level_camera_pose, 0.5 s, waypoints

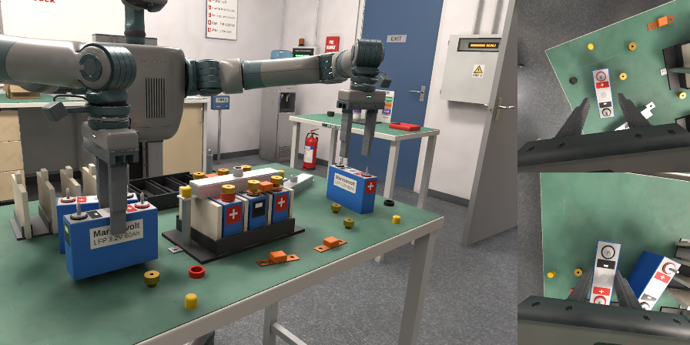R -239 280 662, -1 100 0, -62 0 78, 46. L 276 224 1094, 0 100 0, -87 0 -49, 68. Base. Camera 378, 1 26 97, 100 -5 0
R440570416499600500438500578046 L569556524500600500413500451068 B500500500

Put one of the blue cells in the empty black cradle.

R445530448500600500474500597028
